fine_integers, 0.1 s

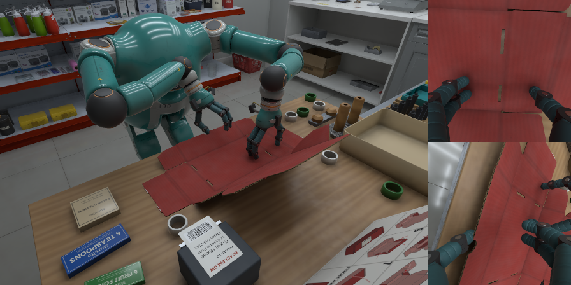R 402 23 851, 51 24 -82, 74 36 57, 69, tips 0 -45 141, 12 41 142, -12 41 143. L 544 112 819, 2 -1 -100, 0 100 -1, 93, tips 0 56 145, 12 -55 146, -12 -53 147. Base. Camera 1023 -424 1335, -67 47 -58, 58 82 -2
40239,2266,85086,14553,23095,7156,6890,0,-4478,14141,1151,4119,14225,-1151,4126,14275,54424,11187,81856,-53,31233,-135,9265,0,5568,14549,1151,-5538,14636,-1152,-5275,14670,0,0,0

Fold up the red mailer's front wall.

42685,2170,87551,14826,22862,7079,5522,0,-4130,14142,1152,4110,14234,-1152,4117,14284,54162,11301,79852,69,31428,-48,8953,0,5219,14652,1152,-4828,14736,-1152,-6071,14670,5,-1,0
